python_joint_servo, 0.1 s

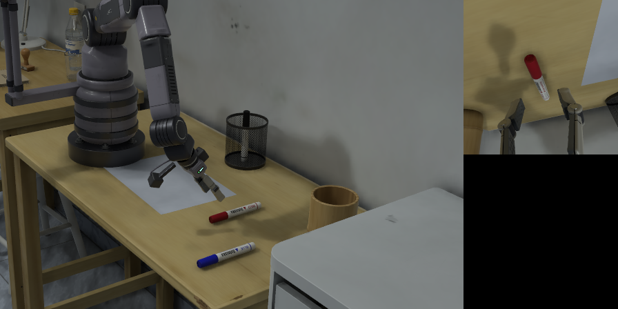R joints 13 63 91 49 48 36, 471 3 79, -1 58 -82, -100 -1 0, 42. Camera 1698 -910 820, -72 57 -39, 60 80 4
arm.servo_j([0.234, 1.091, 1.588, 0.852, 0.838, 0.623])
arm.gripper.move(0.042)

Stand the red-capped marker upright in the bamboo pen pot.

arm.servo_j([0.215, 1.168, 1.544, 0.889, 0.810, 0.594])
